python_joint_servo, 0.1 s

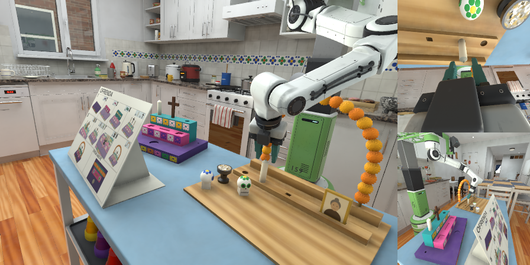R joints -60 74 115 84 -90 -81 -37, 699 98 114, -36 -7 -93, 19 -98 0, 38. Torso joints 565. Base. Camera 1300 370 375, -69 -65 -30, -70 71 6
arm.servo_j([-1.045, 1.300, 2.015, 1.459, -1.575, -1.409, -0.652])
arm.gripper.move(0.038)
torso.move(0.565)
base.move(0.000, 0.000, 0.000)

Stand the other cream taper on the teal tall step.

arm.servo_j([-1.026, 1.276, 2.045, 1.413, -1.568, -1.372, -0.632])
